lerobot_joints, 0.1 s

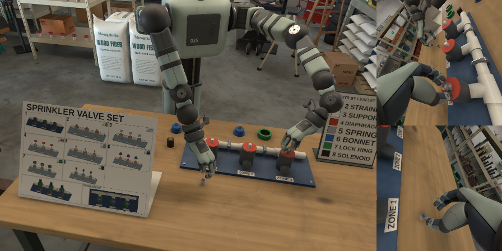R joints 111 10 14 88 2 11 -26, 592 -156 62, 0 -1 -100, 96 29 -1, 29, tips 13 19 104, 20 60 105, 6 60 106, -8 34 55. L joints 93 17 44 42 15 -58 -110, 622 150 108, 0 -1 -100, -6 100 -1, 25, tips 13 -20 105, 20 -58 106, 5 -58 105, -8 -34 56. Torso joints 801. Base. Camera 1171 -449 707, -76 30 -58, 33 94 4
{"right_j1.pos": 110.6, "right_j2.pos": 9.7, "right_j3.pos": 13.9, "right_j4.pos": 88.2, "right_j5.pos": 1.6, "right_j6.pos": 11.2, "right_j7.pos": -26.3, "right_grip.pos": 36, "right_thumb_x.pos": 12.6, "right_thumb_y.pos": 18.7, "right_thumb_z.pos": 104.4, "right_index_x.pos": 19.9, "right_index_y.pos": 59.8, "right_index_z.pos": 105.2, "right_middle_x.pos": 5.6, "right_middle_y.pos": 60.4, "right_middle_z.pos": 105.6, "right_ring_x.pos": -8.3, "right_ring_y.pos": 33.5, "right_ring_z.pos": 55.2, "left_j1.pos": 93.1, "left_j2.pos": 17.1, "left_j3.pos": 44.2, "left_j4.pos": 41.6, "left_j5.pos": 14.9, "left_j6.pos": -58.0, "left_j7.pos": -110.5, "left_grip.pos": 32, "left_thumb_x.pos": 12.7, "left_thumb_y.pos": -20.1, "left_thumb_z.pos": 105.0, "left_index_x.pos": 20.2, "left_index_y.pos": -58.2, "left_index_z.pos": 105.7, "left_middle_x.pos": 5.0, "left_middle_y.pos": -58.0, "left_middle_z.pos": 104.9, "left_ring_x.pos": -8.4, "left_ring_y.pos": -34.1, "left_ring_z.pos": 55.6, "t1.pos": 800.7, "forward.pos": 0.0, "left.pos": 0.0, "turn_left.pos": 0.0}

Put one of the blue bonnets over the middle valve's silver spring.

{"right_j1.pos": 106.0, "right_j2.pos": 9.3, "right_j3.pos": 13.5, "right_j4.pos": 84.5, "right_j5.pos": 0.2, "right_j6.pos": 12.0, "right_j7.pos": -27.0, "right_grip.pos": 35, "right_thumb_x.pos": 12.7, "right_thumb_y.pos": 19.6, "right_thumb_z.pos": 104.4, "right_index_x.pos": 19.8, "right_index_y.pos": 59.3, "right_index_z.pos": 105.2, "right_middle_x.pos": 5.6, "right_middle_y.pos": 59.4, "right_middle_z.pos": 105.5, "right_ring_x.pos": -8.3, "right_ring_y.pos": 33.5, "right_ring_z.pos": 55.3, "left_j1.pos": 93.1, "left_j2.pos": 17.1, "left_j3.pos": 44.2, "left_j4.pos": 41.6, "left_j5.pos": 14.9, "left_j6.pos": -58.0, "left_j7.pos": -110.5, "left_grip.pos": 32, "left_thumb_x.pos": 12.0, "left_thumb_y.pos": -19.7, "left_thumb_z.pos": 105.1, "left_index_x.pos": 20.2, "left_index_y.pos": -58.2, "left_index_z.pos": 105.7, "left_middle_x.pos": 5.0, "left_middle_y.pos": -58.0, "left_middle_z.pos": 105.7, "left_ring_x.pos": -8.4, "left_ring_y.pos": -34.1, "left_ring_z.pos": 55.7, "t1.pos": 800.7, "forward.pos": 0.0, "left.pos": -0.1, "turn_left.pos": 0.0}
